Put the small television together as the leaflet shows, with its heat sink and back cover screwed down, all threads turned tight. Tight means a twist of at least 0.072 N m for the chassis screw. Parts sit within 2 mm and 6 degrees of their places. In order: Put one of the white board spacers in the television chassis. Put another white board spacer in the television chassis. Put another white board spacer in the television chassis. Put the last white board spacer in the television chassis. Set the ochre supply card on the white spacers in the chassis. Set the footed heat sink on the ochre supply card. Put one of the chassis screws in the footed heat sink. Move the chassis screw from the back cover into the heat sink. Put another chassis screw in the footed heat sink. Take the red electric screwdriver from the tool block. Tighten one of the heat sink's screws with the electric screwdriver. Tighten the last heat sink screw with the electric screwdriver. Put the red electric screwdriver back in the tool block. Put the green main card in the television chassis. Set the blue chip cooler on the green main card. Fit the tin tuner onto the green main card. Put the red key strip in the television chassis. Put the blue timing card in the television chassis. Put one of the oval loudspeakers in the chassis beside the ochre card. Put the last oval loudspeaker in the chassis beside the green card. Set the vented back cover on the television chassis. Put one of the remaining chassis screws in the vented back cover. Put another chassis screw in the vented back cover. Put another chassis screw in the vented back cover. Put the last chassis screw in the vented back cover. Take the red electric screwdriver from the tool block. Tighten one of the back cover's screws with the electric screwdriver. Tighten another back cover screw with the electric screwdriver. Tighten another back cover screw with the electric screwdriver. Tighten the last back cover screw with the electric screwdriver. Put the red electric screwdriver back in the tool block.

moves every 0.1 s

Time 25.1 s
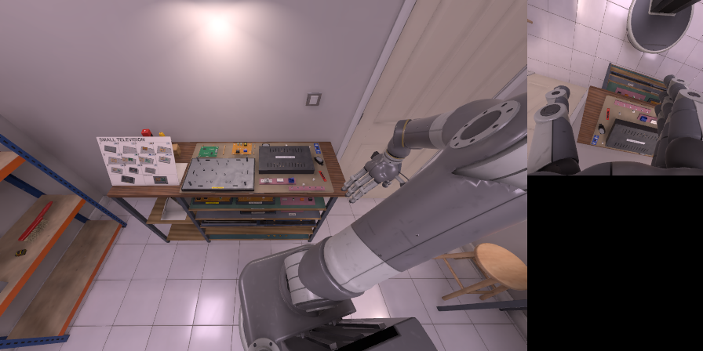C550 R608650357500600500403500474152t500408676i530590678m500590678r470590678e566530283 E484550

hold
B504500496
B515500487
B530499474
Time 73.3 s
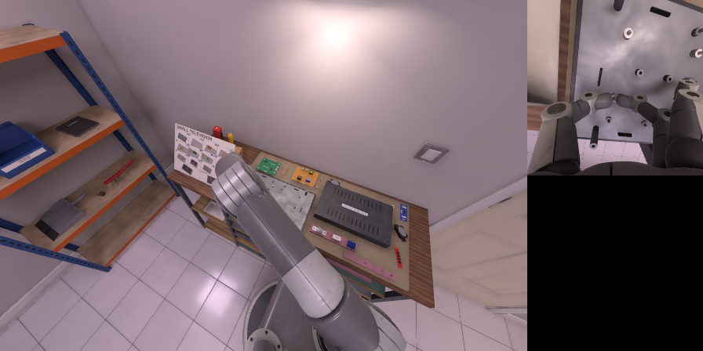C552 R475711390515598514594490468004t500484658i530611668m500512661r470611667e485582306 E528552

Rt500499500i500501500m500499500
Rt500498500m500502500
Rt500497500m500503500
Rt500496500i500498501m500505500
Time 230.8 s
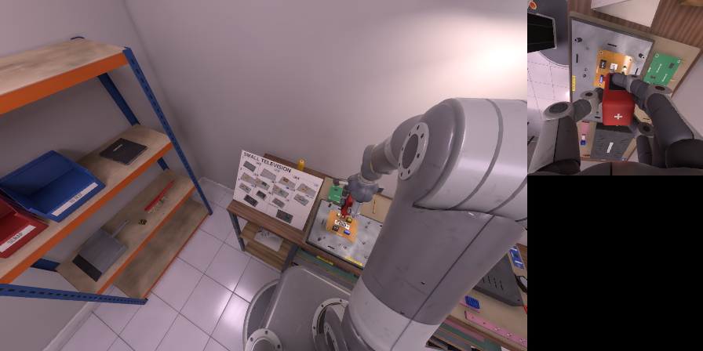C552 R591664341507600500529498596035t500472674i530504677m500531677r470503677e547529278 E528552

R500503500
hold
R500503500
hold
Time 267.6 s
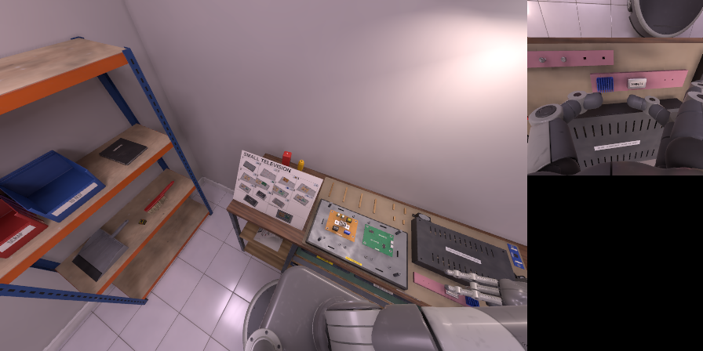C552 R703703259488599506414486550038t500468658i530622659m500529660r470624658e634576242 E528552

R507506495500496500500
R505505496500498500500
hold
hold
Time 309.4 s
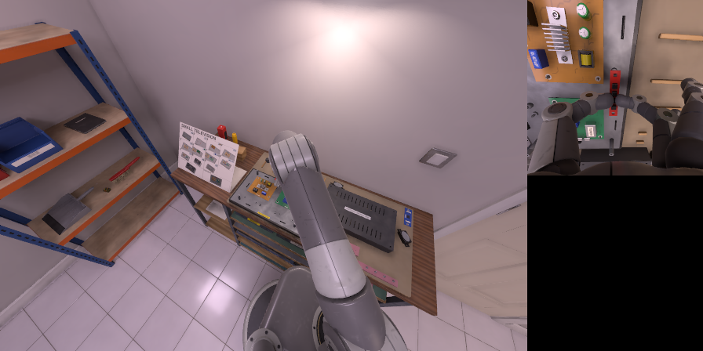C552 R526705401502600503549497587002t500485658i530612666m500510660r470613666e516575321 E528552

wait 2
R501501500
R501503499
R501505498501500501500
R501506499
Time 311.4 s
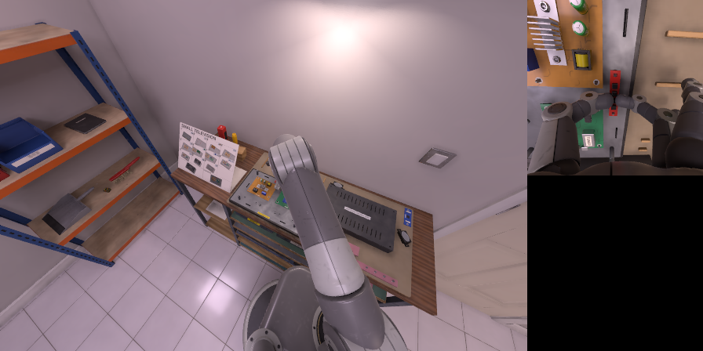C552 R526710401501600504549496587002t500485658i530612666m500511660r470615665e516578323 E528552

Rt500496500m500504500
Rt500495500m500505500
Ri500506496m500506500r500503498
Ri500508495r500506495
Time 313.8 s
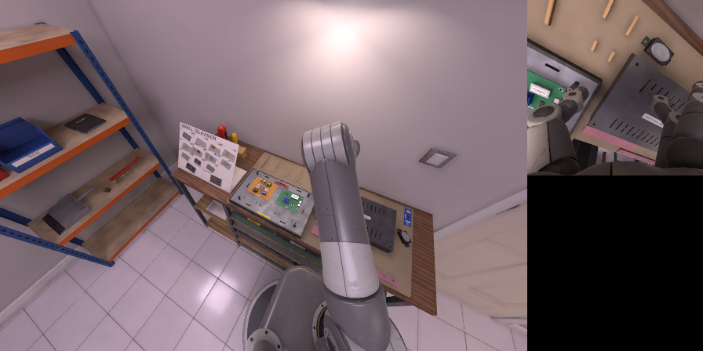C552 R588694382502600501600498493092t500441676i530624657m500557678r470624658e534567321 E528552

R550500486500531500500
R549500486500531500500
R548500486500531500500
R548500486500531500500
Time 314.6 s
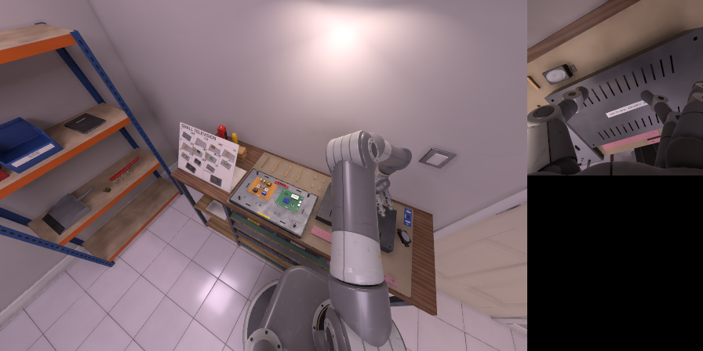C552 R632694370500600499550499414092t500441676i530624657m500557678r470624658e553578328 E528552

R551502485500531500500
R552504485500531499500
R554505485501530499500
R556508484501530500500
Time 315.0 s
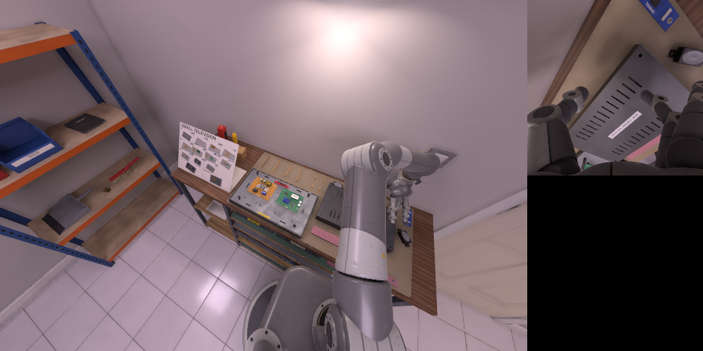C552 R655696363500600499505499400092t500441676i530624657m500557678r470624658e568588330 E528552

R557510483501530500500
R554512484501527499500
R550513485501523499500
R543513488501519499500
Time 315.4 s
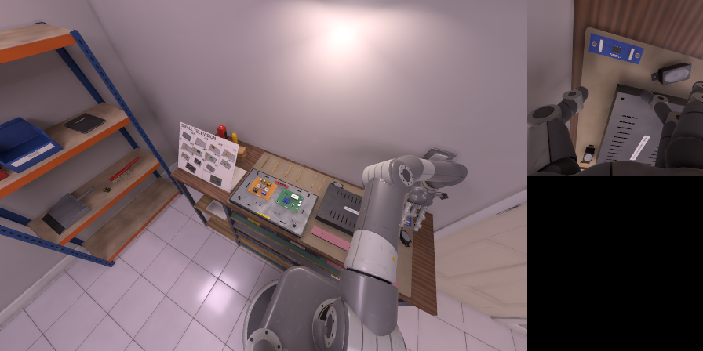C552 R678702355499600499465499406092t500441676i530624657m500557678r470624658e588601326 E528552

R536512490501515499500
R528509492501511499500
R521506494501508500500
R512503497
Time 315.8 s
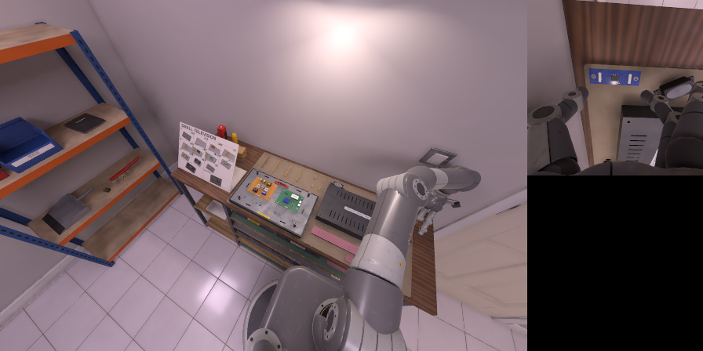C552 R690705352499600500450499413092t500441676i530624657m500557678r470624658e600610321 E528552

hold
R499500500500500499500
hold
R500500500
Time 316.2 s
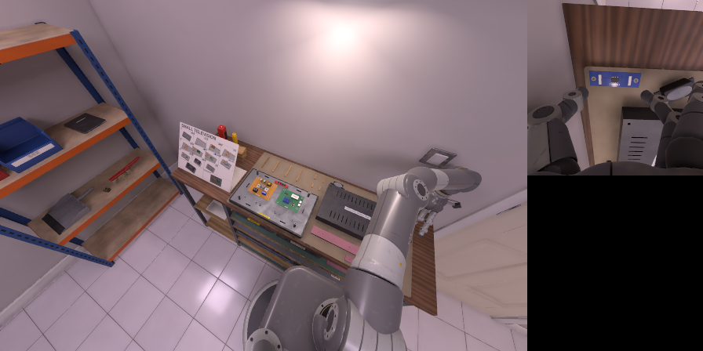C552 R690705352500600500450500413092t500441676i530624657m500557678r470624658e601610320 E528552

hold
hold
hold
hold
R501507500
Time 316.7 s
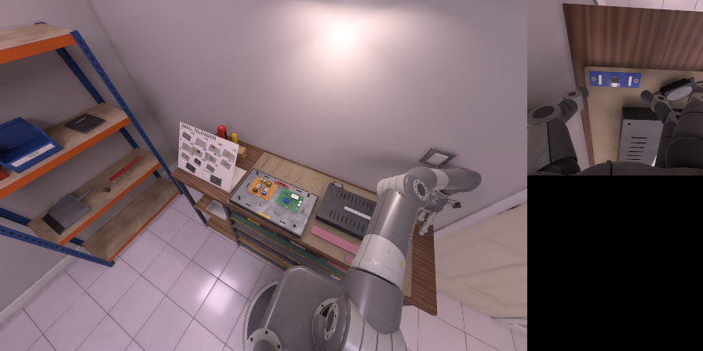C552 R690706352500600500450500413092t500441676i530624657m500557678r470624658e600610320 E528552

R501513499
R501516498
R501514499
R500512499
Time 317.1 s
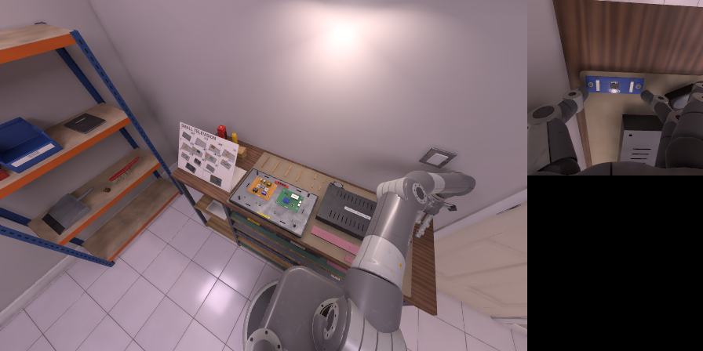C552 R690712352499600500451499413092t500441676i530624657m500557678r470624658e602614320 E528552

R500509500
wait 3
R500501500
R500502500
hold
hold
Rt500505500m500495500
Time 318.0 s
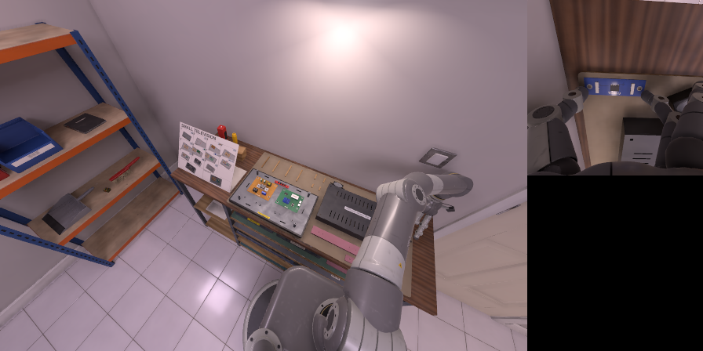C552 R690714352500600499451499413093t500441676i530624657m500557678r470624658e602615319 E528552

hold
hold
Rt500504500m500495500
Rt500504500m500495500
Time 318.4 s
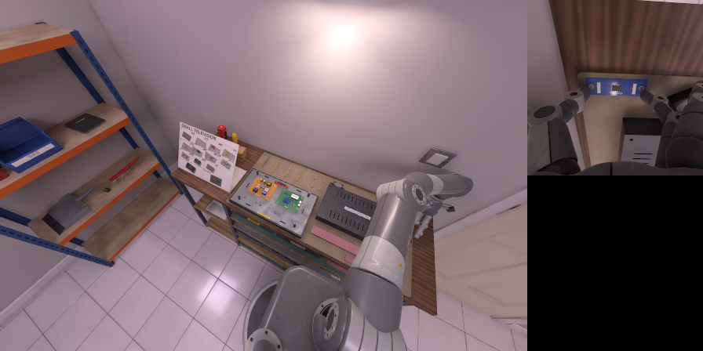C552 R690714352500600499450499413087t500445676i530624657m500556678r470624658e602615319 E528552

Rt500504500m500495500
Rt500505500m500499500
hold
Rt500505500
Rt500505499m500499500
Rt500505498
R500502500500499500500t500505496
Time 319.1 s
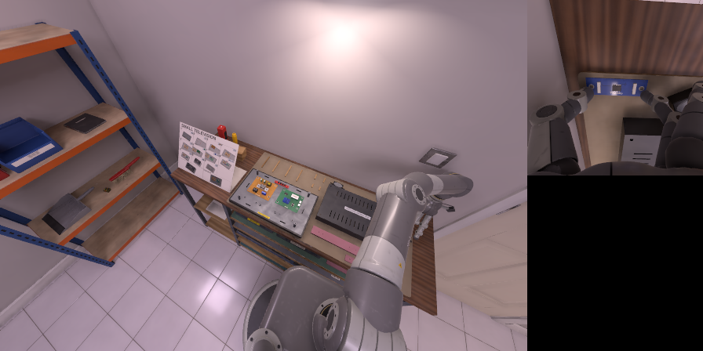C552 R690714352500600500451499413082t500451675i530624657m500556678r470624658e602615320 E528552

Rt500506493
Rt500504495
Rt500503502i500499501m500493501r500499500
Rt500505503i500495504m500488500r500496503
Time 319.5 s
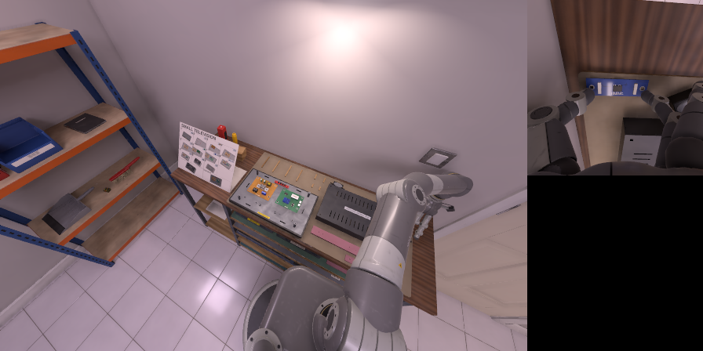C552 R690714352500600499451499413081t500453671i530624657m500557678r470623658e602616319 E528552

Rt500506503i500492506m500486500r500492507
Rt500507500i500492506r500491507
Rt500508499i500492506m500488499r500490508
R501502501501500499500i500492505
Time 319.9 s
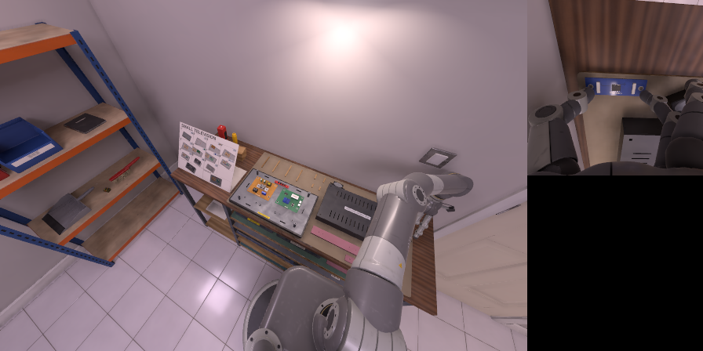C552 R690714352499600499451498413080t500452674i530616664m500555678r470620661e603616319 E528552

Ri500492505r500492506
R500498501i500492505r500490508
R500490501i500492505r500489508e492494505
R495481501501499499500i500492505
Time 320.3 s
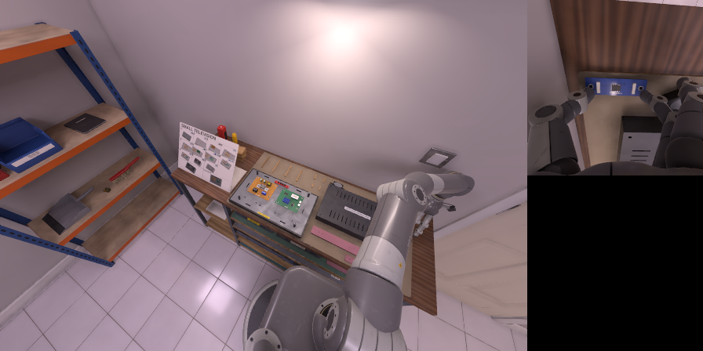C552 R690712352499600499451498413080t500452674i530606670m500555678r470612667e602615320 E528552

R485474501501497499500i500492504
R473469501501494499500i500491504r500496502
R461467502500491499500
R450472503499490500500i500496502r500496502
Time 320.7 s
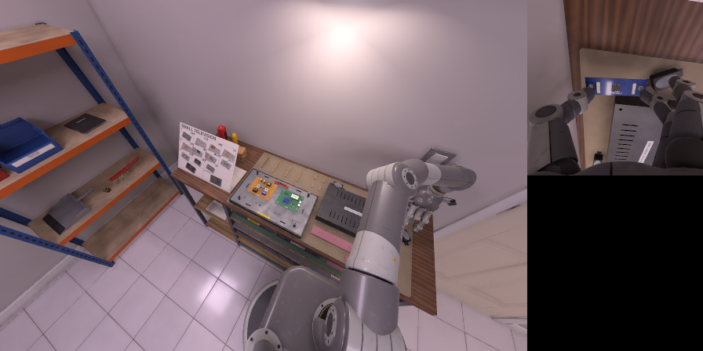C552 R679700352501600500459501409080t500452674i530596675m500555678r470605671e588601326 E528552

R443481502499488501500r500495503
R439489502499487501500r500494503
R438495502499486501500
R437498503499485501500e448478502
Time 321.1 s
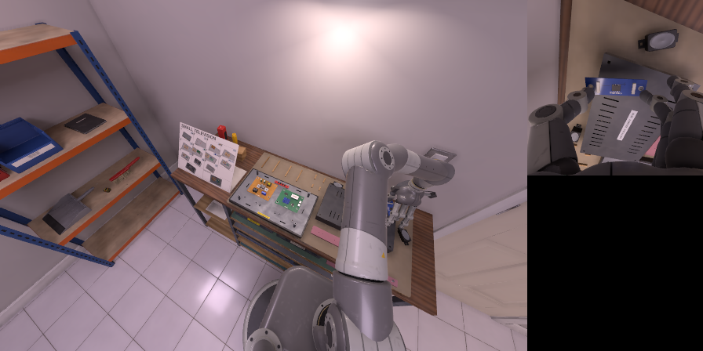C552 R653694353501600501477501403079t500452674i530595676m500555678r470599674e565586330 E528552

R437499503499485500500r500497501
R437499503499485500500
R438500502499484501500r500497501
R439500502499483501500
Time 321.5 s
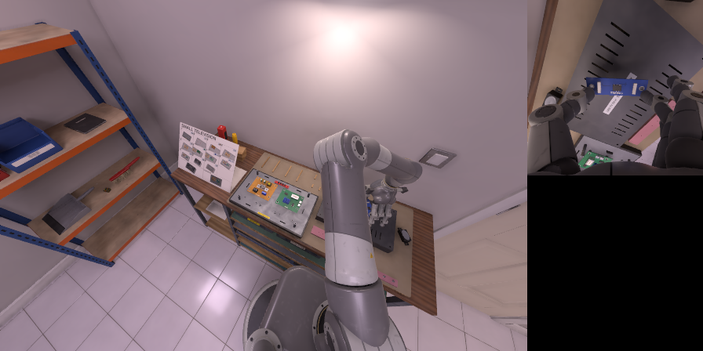C552 R626694355501600500501500400081t500452674i530595676m500556678r470596676e543576328 E528552

R439500502499483501500
R437500502499483501500
R438500502499483500500
R439500502500483500500
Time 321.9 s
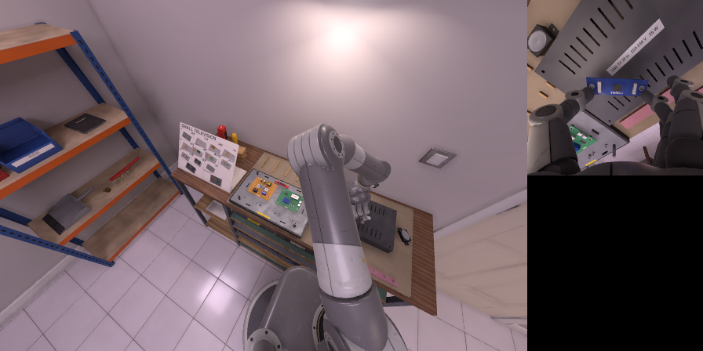C552 R598694356501600500527500404082t500451674i530595676m500556678r470595676e525568320 E528552

R438500503500483501500e464488479
R439500502499484501500
R439500502499484500500
R439500502500484500500
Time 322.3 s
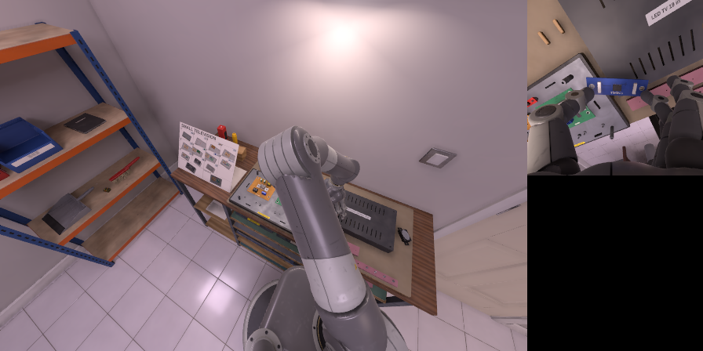C552 R571694357501600500551499414082t500451674i530595676m500556678r470595676e509562310 E528552

R439500502500484501500
R438500502499484501500
R438500503499485501500
R439502502500486501500
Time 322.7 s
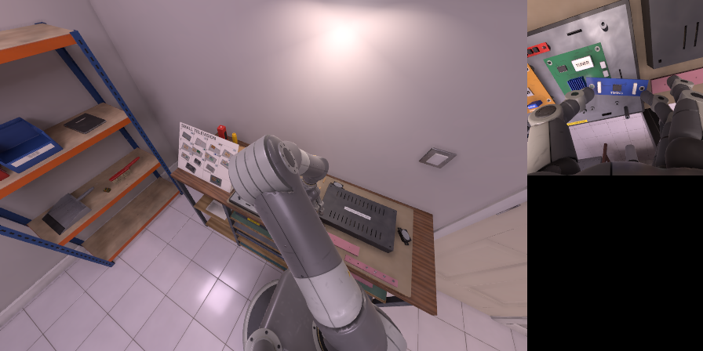C552 R543694358501600500570499429082t500451674i530595676m500556678r470595676e497559300 E528552

R439503502500487501500e474503479
R443504502500488500500e475506482
R447507502500490500500e480507486
R455509502500492501500e484508490
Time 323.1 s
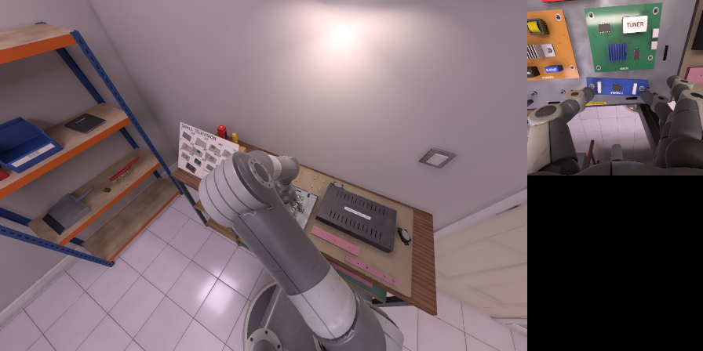C552 R518696359501600500582499443082t500451674i530595676m500556678r470595676e487562292 E528552

R463511501500493501500
R470511501500494501500
R477510501500496500500
R486506501501498500500
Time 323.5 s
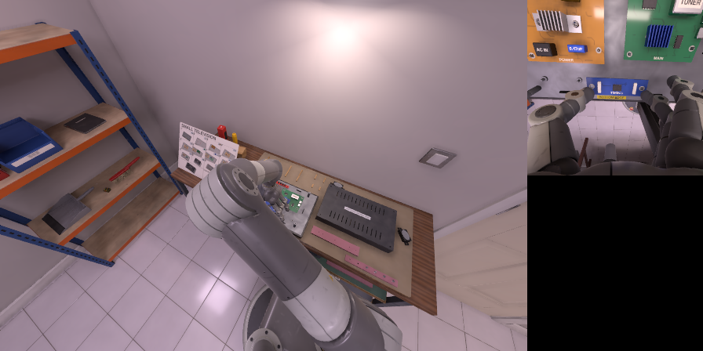C552 R504701360501600499587499450082t500451674i530595676m500556678r470595676e481566289 E528552

R494503500
R499500500
hold
hold
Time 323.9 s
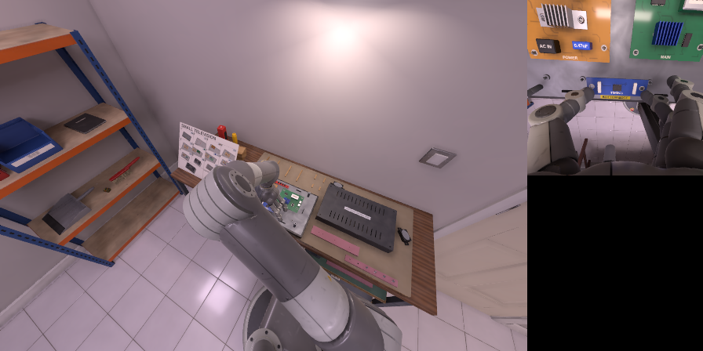C552 R502701360501600500587500451082t500451674i530595676m500556678r470595676e481566289 E528552

hold
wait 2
R500501500
R500503500499500500500
R500504501
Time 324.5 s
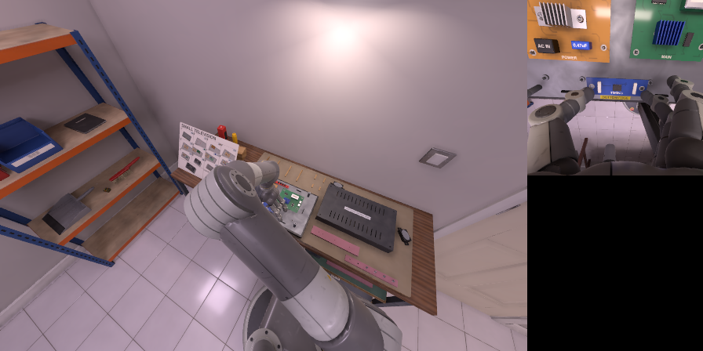C552 R502702360500600499587499451082t500451674i530595676m500556678r470595676e481567290 E528552

R500505501
R500505500
R500505499
R501506500
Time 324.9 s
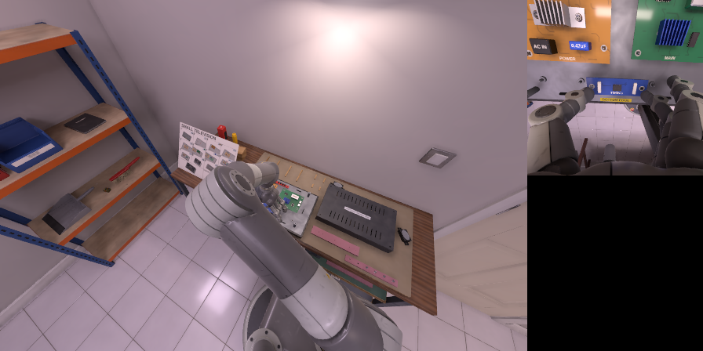C552 R502705360500600499587499451082t500451674i530595676m500556678r470595676e480568291 E528552

R501506500
R500505500
R500504500
hold
